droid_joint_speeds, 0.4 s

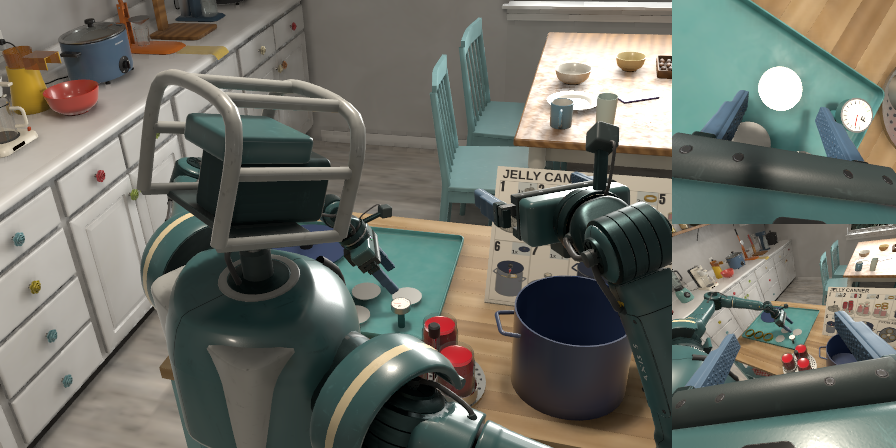R joints 67 64 6 124 -58 79 11, 291 -204 1454, 45 86 -24, 89 -46 1, 110. L joints 87 65 -113 89 -78 33 -22, 540 341 943, 43 -33 -84, -61 -79 0, 78. Torso joints 489. Base. Camera -344 -677 1876, 51 69 -51, 78 -63 -8

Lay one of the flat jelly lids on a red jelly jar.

[0.01, 0.00, -0.01, 0.00, 0.00, 0.00, 0.00, 0.00, -0.07, -0.05, 0.01, -0.08, 0.03, -0.05, -0.03, 0.29, 0.000, 0.000, 0.000, 0.000]
